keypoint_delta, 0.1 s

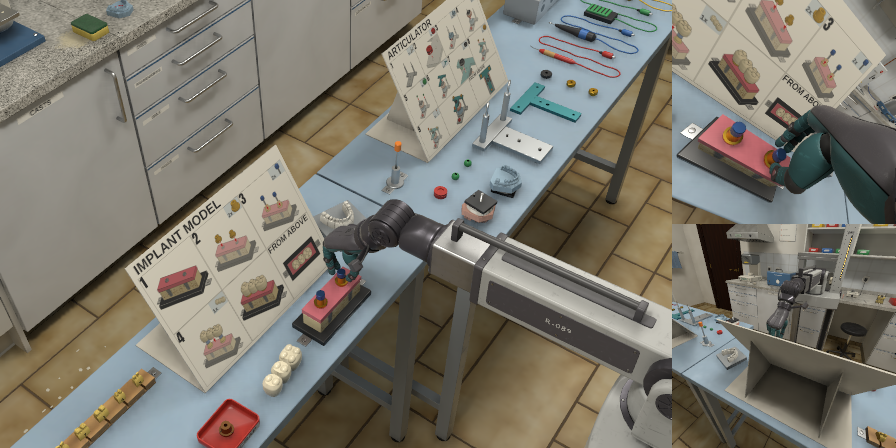R 3 1253 1090, 1 100 0, -76 1 65, 24, tips 15 28 122, 24 66 123, 6 67 122, -9 31 78, -18 32 70. Base. Camera 2227, -1 71 70, 100 1 0

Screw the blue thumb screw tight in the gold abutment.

R501499501512500518485499483t499500500i500500500r500500500l500500501 B500500500
